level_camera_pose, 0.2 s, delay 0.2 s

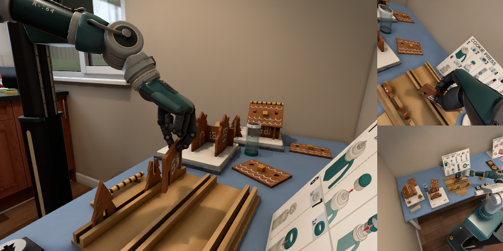R -24 153 424, 0 100 -1, 99 0 -17, 3, tips 15 38 124, 24 56 125, 6 55 126, -9 41 57, -21 40 52. Base. Camera 308, 0 25 97, 100 -2 0
R494538356500600499599500483003t500500500i500500500m500500500r500500500l500500500 B500500500

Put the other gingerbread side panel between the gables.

R501532383500600500595500532000t502518493i498493497m499490495r499502499
